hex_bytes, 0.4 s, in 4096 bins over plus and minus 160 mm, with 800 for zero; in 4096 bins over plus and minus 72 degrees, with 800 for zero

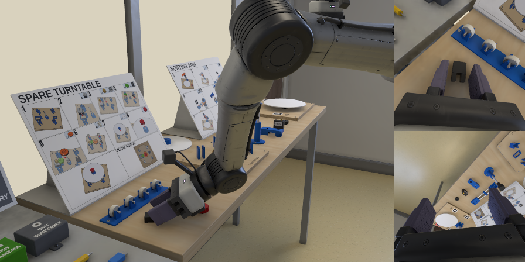R 404 42 1198, 0 100 0, -93 0 -36, 94. L -87 394 711, -85 53 -2, -3 0 100, 38. Base. Camera 1217, 0 29 96, 100 1 0

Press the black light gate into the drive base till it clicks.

8008008008008008000008008018008068007FCE81800800800
